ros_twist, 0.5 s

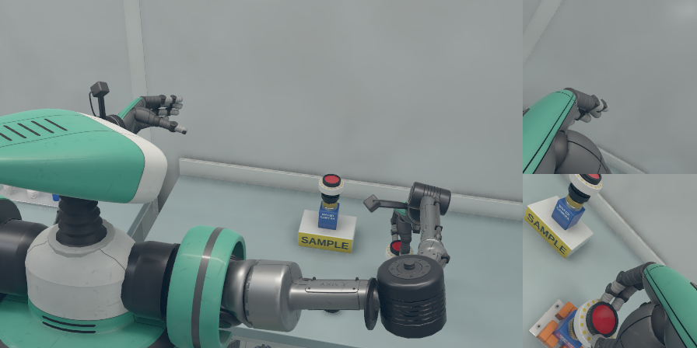R 450 -500 144, -1 -1 -100, 98 19 -2, 36, tips 15 21 124, 24 73 125, 6 72 125, -10 43 57, -22 42 52. L 483 -13 374, 37 -90 -20, -92 -38 -1, 96, tips 15 12 123, 21 -106 124, 4 -106 125, -13 -107 122, -28 -104 102. Base. Camera -754 -450 1126, 81 17 -57, 21 -98 1

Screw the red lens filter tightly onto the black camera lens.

right_twist: {linear: {x: 0.004, y: 0.007, z: 0.000}, angular: {x: 0.00, y: -0.02, z: -1.40}}
right_gripper: {position: 0.021}
right_thumb: {thumb_x: 0.002, thumb_y: 0.001, thumb_z: -0.001}
right_index: {index_x: -0.001, index_y: 0.001, index_z: -0.001}
right_middle: {middle_x: 0.000, middle_y: 0.002, middle_z: 0.000}
right_ring: {ring_x: 0.000, ring_y: -0.002, ring_z: 0.002}
right_little: {little_x: 0.001, little_y: -0.002, little_z: 0.002}
left_twist: {linear: {x: 0.000, y: 0.000, z: 0.000}, angular: {x: 0.00, y: 0.00, z: 0.00}}
left_gripper: {position: 0.096}
left_thumb: {thumb_x: 0.000, thumb_y: 0.000, thumb_z: 0.000}
left_index: {index_x: 0.000, index_y: 0.000, index_z: 0.000}
left_middle: {middle_x: 0.000, middle_y: 0.000, middle_z: 0.000}
left_ring: {ring_x: 0.000, ring_y: 0.000, ring_z: 0.000}
left_little: {little_x: 0.000, little_y: 0.000, little_z: 0.000}
cmd_vel: {linear: {x: 0.000, y: 0.000}, angular: {z: 0.000}}
